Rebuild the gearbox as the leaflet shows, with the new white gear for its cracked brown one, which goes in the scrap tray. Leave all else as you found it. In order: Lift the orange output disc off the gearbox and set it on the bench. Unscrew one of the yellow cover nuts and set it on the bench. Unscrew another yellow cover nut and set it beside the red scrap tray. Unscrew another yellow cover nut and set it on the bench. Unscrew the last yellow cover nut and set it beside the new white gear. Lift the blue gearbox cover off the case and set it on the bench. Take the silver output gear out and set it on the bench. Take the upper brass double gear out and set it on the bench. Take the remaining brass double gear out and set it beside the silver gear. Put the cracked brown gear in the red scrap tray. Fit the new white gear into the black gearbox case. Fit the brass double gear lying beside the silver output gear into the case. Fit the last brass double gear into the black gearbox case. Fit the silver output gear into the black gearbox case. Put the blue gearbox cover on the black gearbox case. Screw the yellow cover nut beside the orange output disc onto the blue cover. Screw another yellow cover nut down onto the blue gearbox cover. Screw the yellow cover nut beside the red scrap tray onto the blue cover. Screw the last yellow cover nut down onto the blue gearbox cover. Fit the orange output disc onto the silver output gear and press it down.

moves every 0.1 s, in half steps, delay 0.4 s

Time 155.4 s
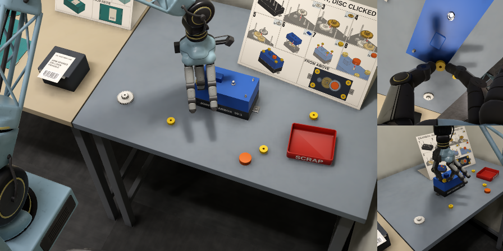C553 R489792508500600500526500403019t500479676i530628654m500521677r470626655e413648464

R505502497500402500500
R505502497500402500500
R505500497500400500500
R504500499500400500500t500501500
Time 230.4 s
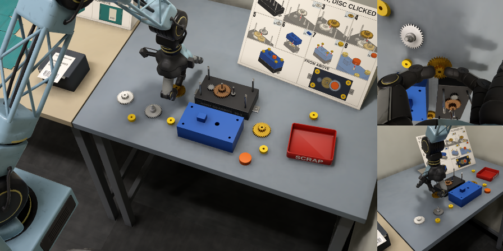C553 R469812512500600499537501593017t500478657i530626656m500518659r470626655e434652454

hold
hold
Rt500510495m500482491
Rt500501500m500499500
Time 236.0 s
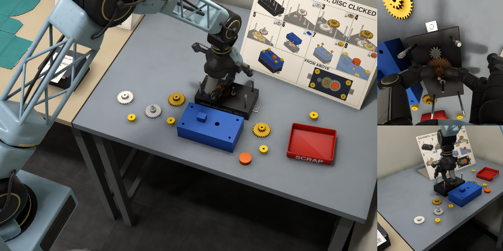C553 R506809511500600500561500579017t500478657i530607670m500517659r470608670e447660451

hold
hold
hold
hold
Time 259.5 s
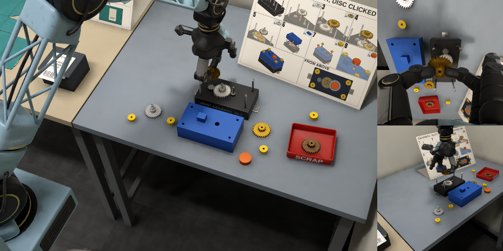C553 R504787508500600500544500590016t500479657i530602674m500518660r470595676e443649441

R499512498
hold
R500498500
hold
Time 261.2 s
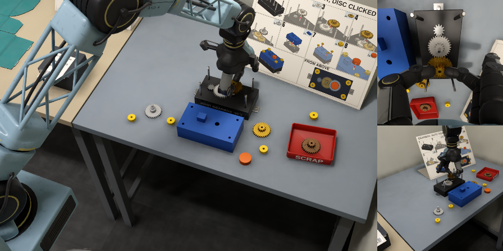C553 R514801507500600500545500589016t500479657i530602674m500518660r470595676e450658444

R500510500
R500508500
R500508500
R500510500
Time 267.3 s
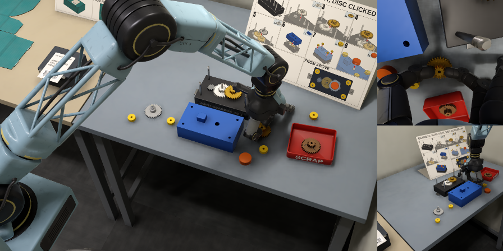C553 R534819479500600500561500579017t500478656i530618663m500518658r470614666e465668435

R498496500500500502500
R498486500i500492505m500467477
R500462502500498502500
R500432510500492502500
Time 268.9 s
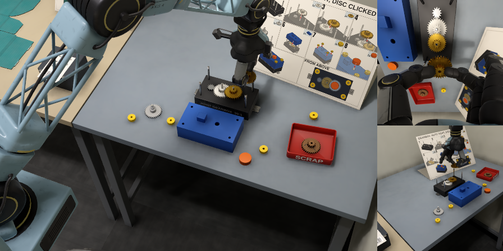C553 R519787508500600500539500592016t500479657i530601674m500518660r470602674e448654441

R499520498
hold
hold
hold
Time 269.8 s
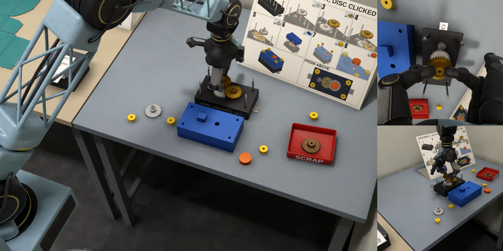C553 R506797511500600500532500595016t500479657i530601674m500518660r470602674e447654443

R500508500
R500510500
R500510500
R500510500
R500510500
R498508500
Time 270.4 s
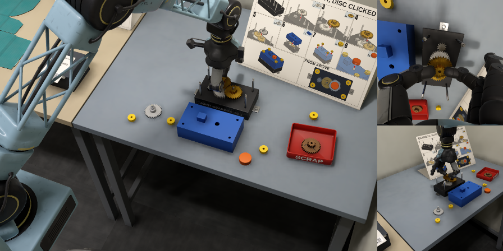C553 R506799511500600500531500595016t500479657i530601674m500518660r470602674e448655444

R498508500500500498500
R500510500
R500510500
R500510500
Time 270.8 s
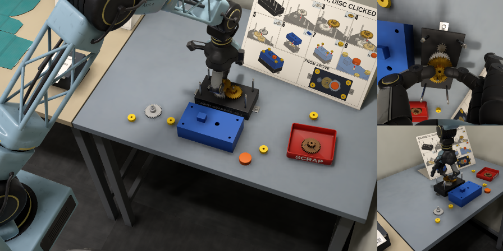C553 R506801511500600500531500595016t500479657i530601674m500518660r470602674e448657445

R500510500
R500508500
Ri500499500m500467476
hold
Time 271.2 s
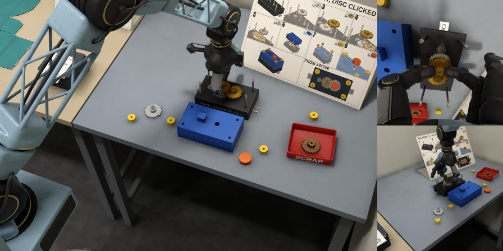C553 R506804511500600500531500595016t500478657i530601674m500518660r470602674e449657445

hold
R500500500t500520489i500497501
hold
Ri500496501
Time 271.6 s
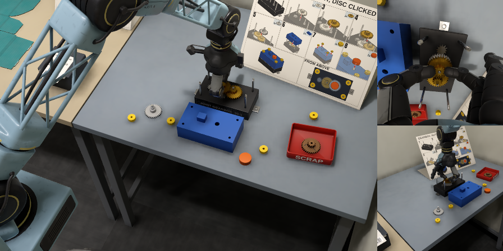C553 R506804511501600500531500595016t500478657i530599674m500518660r470602674e449658446

hold
R500498500
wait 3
R500500500t500514492m500475484r500504497
Rt500504498m500492496r500501499
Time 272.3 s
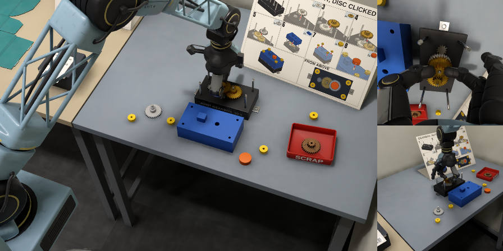C553 R506804511500600500531500595016t500478657i530595676m500518660r470602674e449658446

Rt500499500m500500501r500501500
Rm500501500
Rt500499500
Rm500500499
Rt500497500i500505498m500504500r500505497
Rt500494500i500513493m500507500r500511493
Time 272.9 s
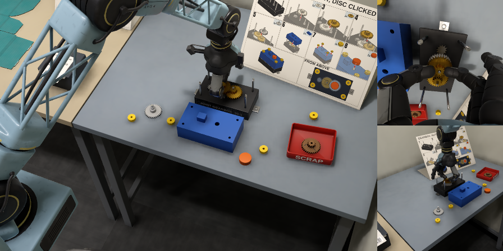C553 R506804511501600500531500595019t500477658i530595676m500519660r470600675e449658446

Rt500493500i500520489m500508500r500511493
Rt500496500i500520488m500504500r500515489
Rt500500501i500516489m500501500r500510492
Rt500502500i500510492m500499500r500510491
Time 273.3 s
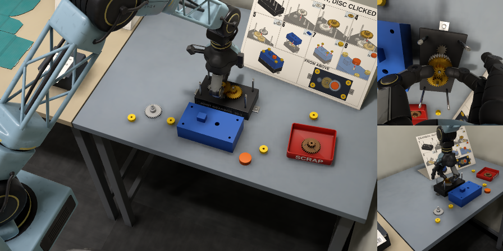C553 R506804511500600500531500595023t500475658i530597675m500521660r470604673e449658446

R500494500i500506495r500506494
R500468500t500501500r500505496
R492440498i500502498
R464428494500502500500
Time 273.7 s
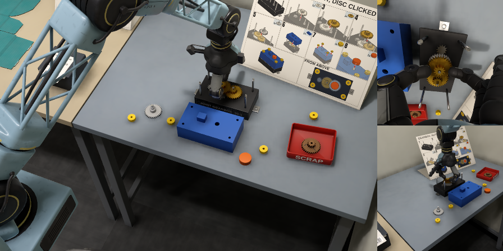C553 R506804511500600500531500595033t500471658i530619662m500526660r470619662e449658446

R433434488
R407454484500504500500i500503497
R393474481500504502500
R389494482500504502500
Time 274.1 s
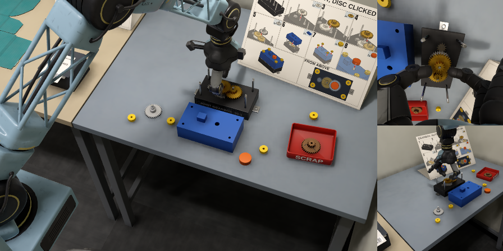C553 R504796510501600500531500595031t500472658i530624658m500526660r470625657e444651442

R390506480500504502500
R390518480500504502500
R393530481498504501500i500504496
R405548484
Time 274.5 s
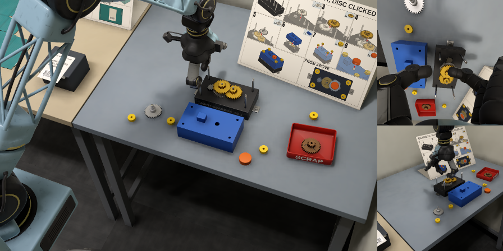C553 R484788507501600501534499594031t500472658i530622660m500526660r470624658e430640438

R421560488500502500500
R447566490500504500500i500503497r500501499
R470562495
R488546499i500503497
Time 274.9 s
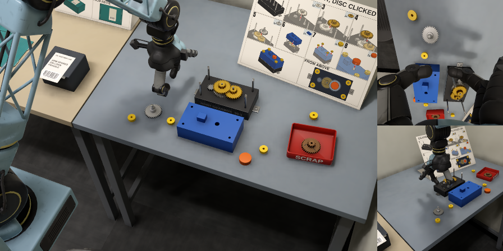C553 R461793503501600500537500593031t500472658i530622660m500526660r470624658e421636439

R496524499
R500508498
Ri500503497
hold
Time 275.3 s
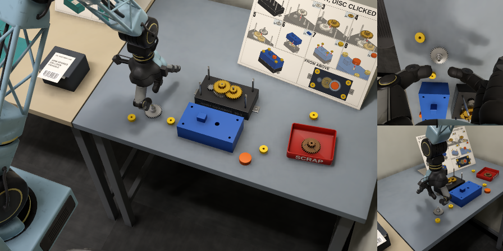C553 R451806501501600500538500592030t500472658i530621660m500526660r470624658e422640446

hold
Ri500503497
R500500500
R500512500i500503497
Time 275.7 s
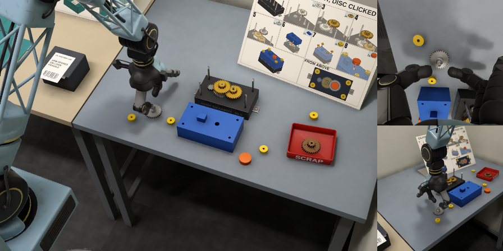C553 R451808501500600500538500592030t500472658i530620661m500526660r470623658e422640447

R500532500i500503497
R500546500i500503497
R500546498i500507494
R499534498
R498522500i500507494
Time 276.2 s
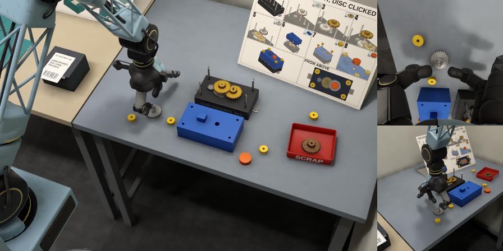C553 R451810501500600500538500592030t500472658i530618662m500526660r470623658e422641447

R500510502
R500504500
hold
hold
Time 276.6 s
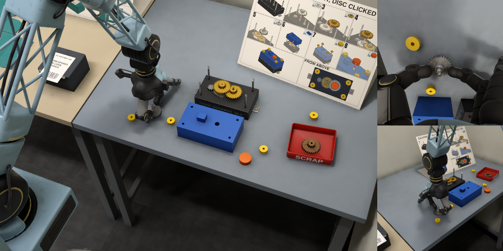C553 R451819501500600500538500592030t500472658i530624658m500526660r470623658e426647453

Rt500502500m500498500
Rt500505500m500495500
hold
Rm500496500
Rt500503500m500496500
Rm500496500
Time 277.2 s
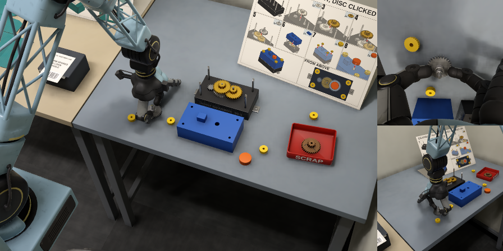C553 R451819501500600500538500592028t500473658i530625657m500524660r470623658e426647454

Rt500503500m500496500
Rt500503500m500500501
Rt500501499m500497499r500501499
Rt500504497i500497503m500491495r500498502
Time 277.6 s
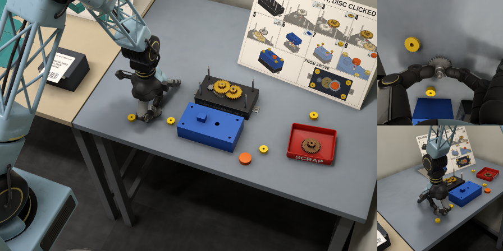C553 R451819501500600500538500592018t500478658i530625657m500519660r470623658e426647454

Rt500508496i500493506m500485492r500494505
Rt500509496i500491508m500484492r500491507
Rt500509496i500492507r500490507
Rt500510496i500492506m500485493r500493505
Ri500492506r500497502
Rr500498501
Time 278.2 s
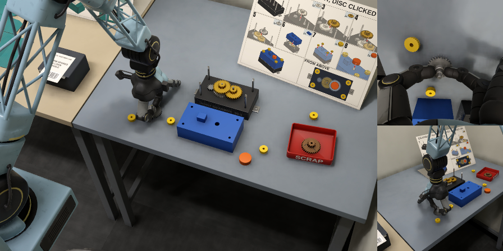C553 R451819501500600500538500592014t500479657i530621661m500516659r470619662e426647454

R500502500500500502500i500495504m500484492
Ri500497502r500499501
R499502498
R499500498
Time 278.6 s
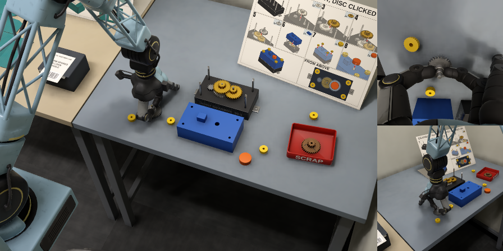C553 R451819501501600500538499592014t500480657i530612668m500516659r470610669e426647454

R499490498
R500472500
R508442502i500498501
R520418503
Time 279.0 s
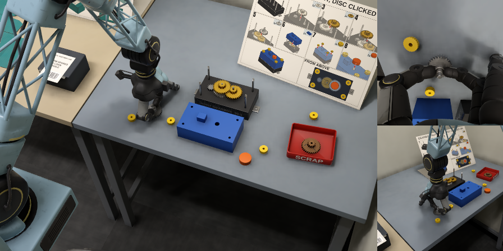C553 R451819501501600501538499592014t500480657i530610669m500516659r470609670e426647453

R543406502i500498501
R567408505500498502500i500496502
R588422510
R601438509498498500500i500496502
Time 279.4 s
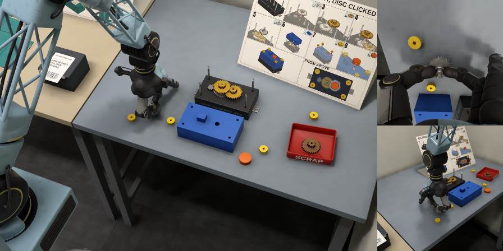C553 R452810501500600500538499593014t500480657i530608670m500516659r470608670e423641446

R610456511498498500500i500495502
R615468510500498500500
R619482511i500495502
R619494511i500495502e565540503
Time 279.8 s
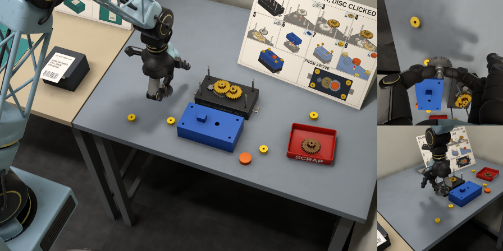C553 R464794502500600501537499593014t500480657i530604672m500516659r470608670e424637438

R616510513500498498500
R609524509
R583538507500498498500
R554546506
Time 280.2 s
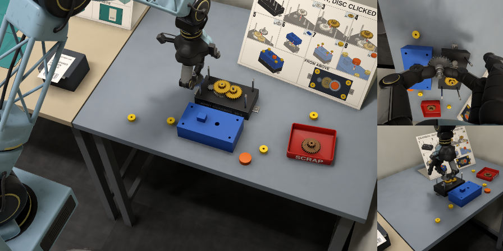C553 R492786505500600500536500593014t500480657i530598675m500516659r470608670e437644437

R526540504
R508526502
R498510500
R498502500
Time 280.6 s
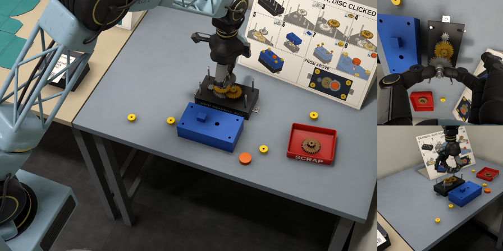C553 R512792507499600500535500594014t500480657i530595676m500516659r470608670e449655441

hold
hold
hold
hold
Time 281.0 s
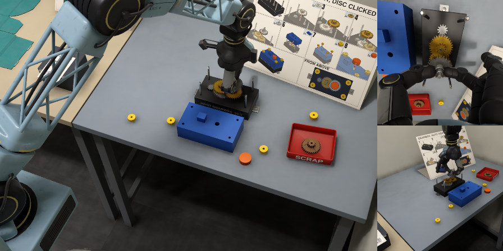C553 R514797507500600500535500594014t500480657i530595676m500516659r470608670e451656442

R498502500
R499504498
R500506498
R500508500
R500510500
R500510500
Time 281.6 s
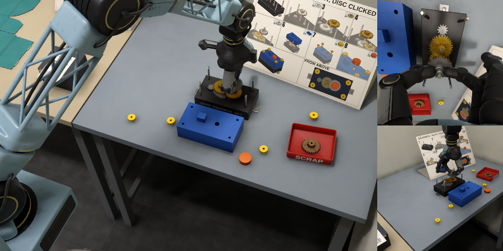C553 R514798507500600500535500594014t500480657i530595676m500516659r470608670e451656442

R500510500
R500510500
R500510500
R500510500
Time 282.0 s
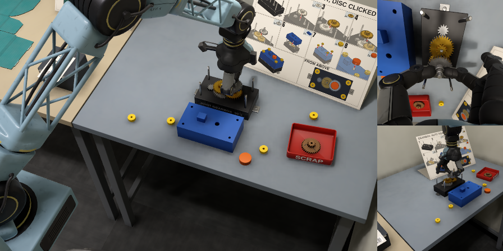C553 R514799507500600500535500594014t500480657i530595676m500516659r470608670e451657442

R500508500
hold
hold
hold
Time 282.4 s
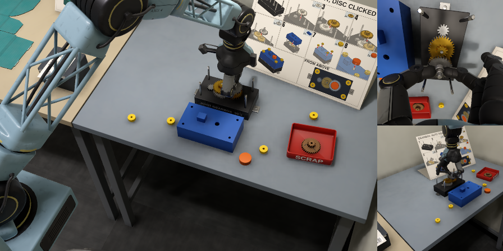C553 R514802507500600500535500594014t500480657i530595676m500516659r470608670e452659443

Rt500507497m500489495
Rt500502499m500496499
Rt500499500m500500501
Rm500501500
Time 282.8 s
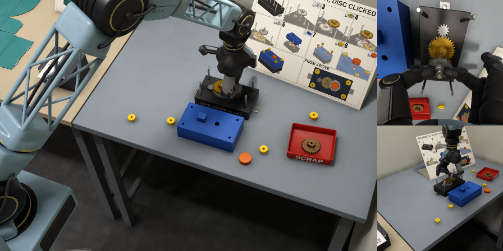C553 R514802507500600500535500594015t500479658i530595676m500517660r470608670e452659443

Rt500499500
Rm500501499
Rt500496500m500503500
Rt500492501i500511494m500508500r500506496
Rt500487500i500517491m500512500r500511492
Rt500487500i500517491m500512500r500509493
Rt500489500i500515490m500508500
Rt500493500i500514490m500502500r500505496
Rt500498501i500512490r500510491
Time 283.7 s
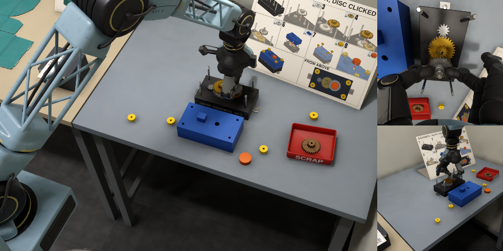C553 R514802507500600500535500594025t500474658i530599674m500522660r470610669e452659443

Rt500503501m500498501
Rt500505501
hold
Rt500503499i500498502m500495498r500504496
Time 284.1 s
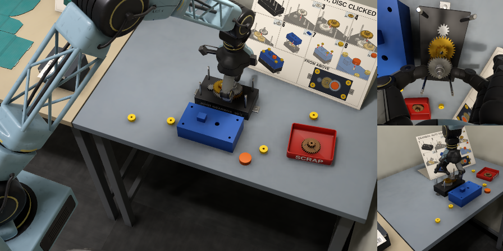C553 R514802507500600500535500594045t500463657i530619661m500531659r470615665e452659443

Rt500507497i500494505m500488495r500501499
Rt500510496i500493506m500483492r500497502
Rt500510496i500492506m500487494r500495504
R501494504t500503500i500505496m500510504r500510492
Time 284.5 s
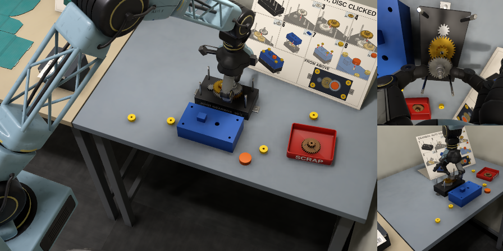C553 R514802507500600500535500594042t500464659i530625657m500530660r470619662e452659443

R499480504m500513506
R500464502t500504499m500515506r500510491
R500458502t500505498m500506502r500504496
R502462500t500502499m500500499
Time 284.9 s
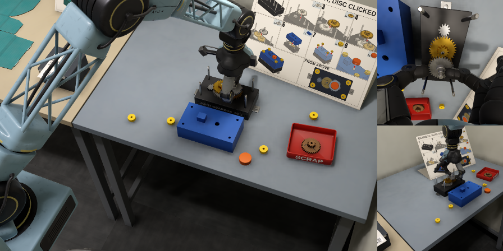C553 R514802507500600500535500594031t500465658i530617663m500519655r470612668e452659443

R500478500t500499500m500497499r500501499
R500492500t500499500
hold
hold
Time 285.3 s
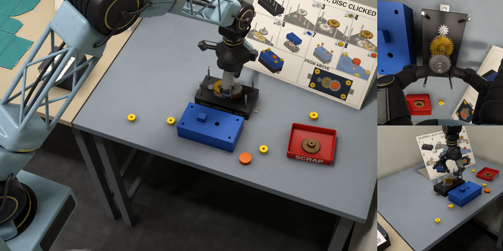C553 R514795507501600500534499594040t500469658i530625657m500532661r470624657e450655441

Rt500499501
Rt500492509m500508508
Rt500475518m500528517
Rt500453519m500543518
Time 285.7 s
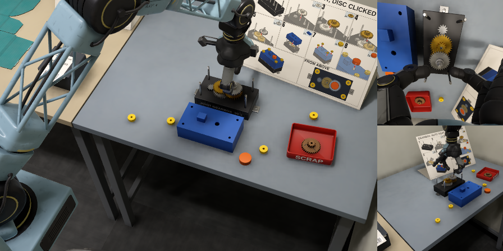C553 R514793507500600500535500594038t500469658i530625657m500530660r470624657e449655441

Rt500452512m500547511
Rt500462503
Rm500517499
Rt500489497m500508498
hold
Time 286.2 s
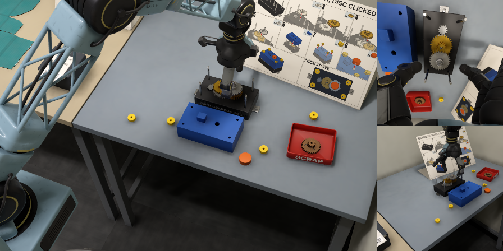C553 R514794507500600500535500594118t500430679i530625657m500571680r470624657e449655441

R498498500t500499499m500500499
R499490498500490500500t500504500m500495500
R495482495500478500500t500508500m500491500
R490476489500470502500t500510500m500490500
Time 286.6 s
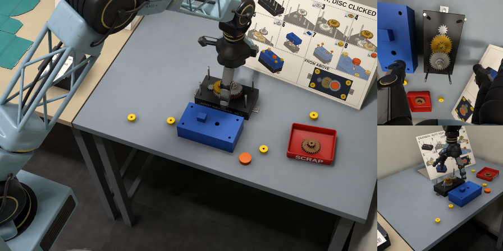C553 R514794507500600500535500594152t500409676i530625657m500589678r470624657e449655441

R483474484500464502500t500510499m500489499
R478476478500460500500t500509499m500489499
R475482474500458500500t500507500m500489500
R473486473500458500500t500507500m500490500
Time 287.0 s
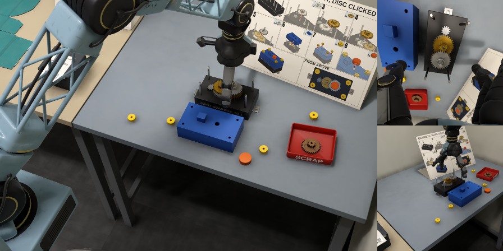C553 R513790506500600500521500598141t500416677i530625657m500580679r470624657e449653438

R472490471500458500500t500507500m500489500
R470492472500458500500t500507499m500488500
R470496470500458502500t500508499m500488500
R472498471498458501500t500508499m500488500
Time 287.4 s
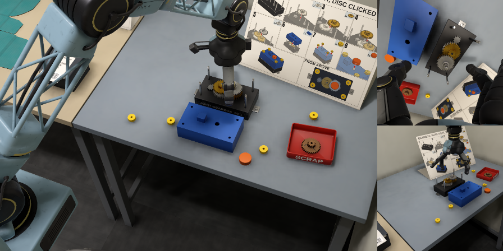C553 R508786501500600500490500600119t500425676i530625657m500567678r470624657e447647431

R472500471498458501500t500509500m500488500
R470502472500458500500t500509500m500488500
R472506471500456500500t500510500m500488500
R472508471500456502500t500510500m500488500
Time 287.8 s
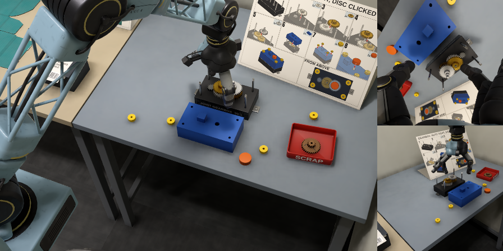C553 R502785494500600500459500591097t500434676i530625657m500553678r470624657e445643424

R471512473500458502500t500510500m500488500
R473514473500460500500t500510500m500489500
R477518476500462500500t500511500m500495500
R481520483500466502500t500511500m500496500
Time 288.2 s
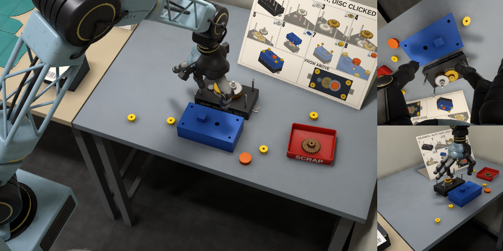C553 R495786488500600500432500573073t500443676i530625657m500539678r470624657e444640418

R489522487500470502500t500512500
R492520492500476500500t500512500
R495518497500482500500t500511500e514510491
R498510500500490500500t500503499i500498501m500493498r500499502
